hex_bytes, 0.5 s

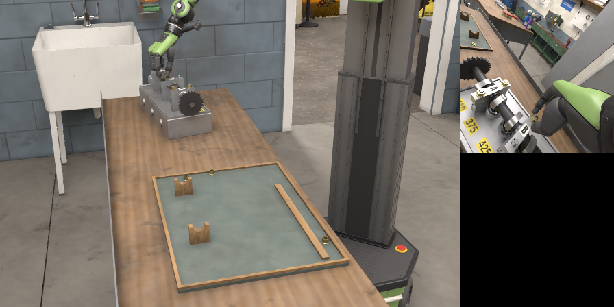R -230 543 1764, 0 100 -1, -73 -1 -68, 6, tips 10 32 125, 20 62 126, 7 44 70, -11 42 62. Base. Camera 1562, -1 43 90, 100 1 0

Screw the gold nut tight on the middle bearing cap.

800800800800800800FFF85189D7F47D575E7E7800800800800800800800800800
